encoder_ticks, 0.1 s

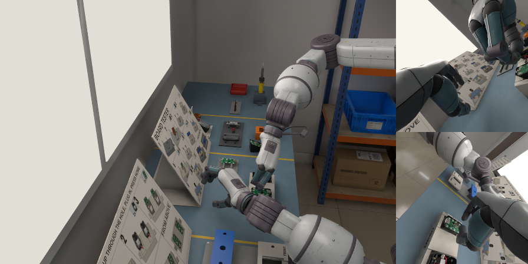R joints 104 37 -98 106 70 -38 -12, 688 40 875, 27 0 -96, 13 99 4, 5, tips 24 40 134, 26 77 136, 9 54 93. L joints 46 26 -17 95 77 -36 -56, 829 119 889, 59 -40 -70, -40 61 -68, 57, tips 21 -19 153, 30 -97 155, 5 -97 154. Torso joints 462. Base. Camera 709 1095 1660, 15 -86 -49, -99 -17 0
3230,2474,938,3258,2842,1620,1908,5,24,40,134,26,77,136,9,54,93,2568,2341,1856,3131,2928,1639,1412,57,21,-19,153,30,-97,155,5,-97,154,462,0,0,2048

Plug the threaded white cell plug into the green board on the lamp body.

3202,2489,948,3301,2683,1627,1984,2,25,43,132,27,74,134,9,54,91,2567,2341,1856,3132,2927,1639,1414,57,21,-19,153,30,-97,155,5,-97,155,462,0,0,2048
